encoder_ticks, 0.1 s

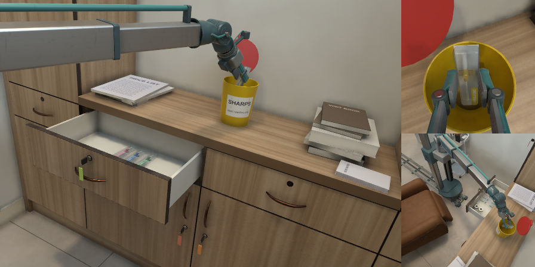R joints 19 91 244 244 0 -46 0, 1097 -361 355, 67 -23 -71, -33 -94 0, 27. Torso joints 643. Base. Camera 10 -698 653, 83 36 -43, 44 -89 11
2265,3087,244,244,2047,1521,2050,27,643,0,0,2048

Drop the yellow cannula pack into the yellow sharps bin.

2265,3087,244,244,2047,1521,2050,60,643,0,0,2048
